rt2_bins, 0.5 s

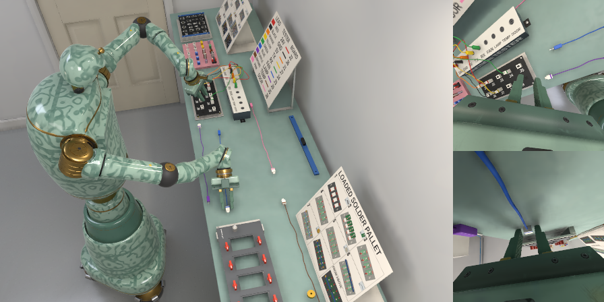R 554 -214 16, 0 -74 -68, 100 1 0, 26. L 496 309 172, 30 18 -94, -54 -78 -32, 22. Base. Camera 531 -1250 1448, 2 68 -73, 100 -8 -5

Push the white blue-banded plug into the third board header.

0 129 128 127 128 128 129 255 128 128 128 128 128 128 204 128 128 128
